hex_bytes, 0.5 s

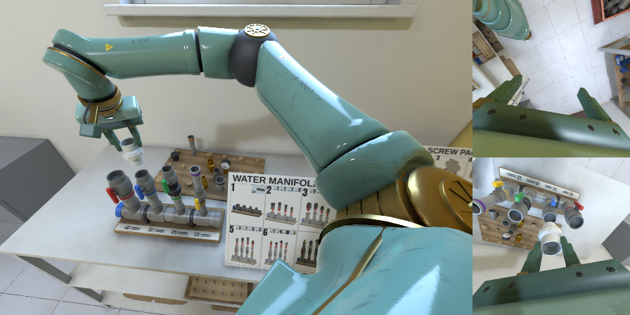R -275 278 386, -8 97 24, -92 1 -38, 36. L -521 108 -387, 0 100 0, -70 0 -72, 110. Base. Head -46 40. Camera 637, 0 64 77, 100 0 0

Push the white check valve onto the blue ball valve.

81F8178727F67FD7F4FFF800800800800800800000800800800800800
